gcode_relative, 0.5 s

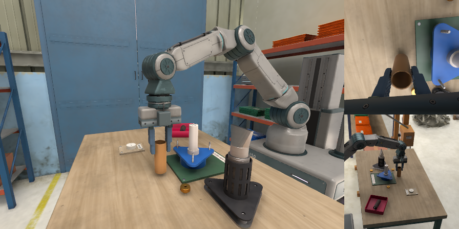R 653 10 82, 0 0 -100, -100 3 0, 35. Camera 797 420 270, -39 -90 -20, -91 40 0

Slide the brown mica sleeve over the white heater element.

G91 G1 X-37.4 Y-2.2 Z103.7 A0.0 B0.0 C0.0 S30.8
